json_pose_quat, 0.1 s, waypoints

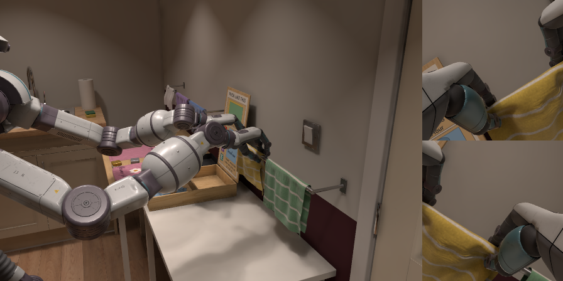R 1029 -22 1079, 52 21 -83, 79 25 56, 2, tips 22 43 154, 31 69 157, 6 61 153. L 987 151 1083, 57 5 -82, -81 -11 -58, 4, tips 22 -43 155, 30 -69 156, 6 -65 155. Base. Camera 693 -1215 1543, 12 94 -31, 99 -13 -1
{"right": {"position": [1.029, -0.022, 1.079], "rotation": [0.157, 0.561, 0.773, 0.249], "gripper": 0.002, "thumb": [0.022, 0.043, 0.154], "index": [0.031, 0.069, 0.157], "middle": [0.006, 0.061, 0.153]}, "left": {"position": [0.987, 0.151, 1.083], "rotation": [0.220, -0.715, 0.630, -0.207], "gripper": 0.004, "thumb": [0.022, -0.043, 0.155], "index": [0.030, -0.069, 0.156], "middle": [0.006, -0.065, 0.155]}, "base": [0.000, 0.000, 0.000]}

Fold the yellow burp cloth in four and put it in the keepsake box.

{"right": {"position": [1.019, -0.022, 1.091], "rotation": [0.159, 0.558, 0.775, 0.252], "gripper": 0.000, "thumb": [0.023, 0.057, 0.150], "index": [0.030, 0.054, 0.152], "middle": [0.006, 0.061, 0.152]}, "left": {"position": [0.976, 0.148, 1.095], "rotation": [0.217, -0.715, 0.632, -0.207], "gripper": 0.000, "thumb": [0.023, -0.058, 0.150], "index": [0.029, -0.059, 0.153], "middle": [0.006, -0.063, 0.154]}}
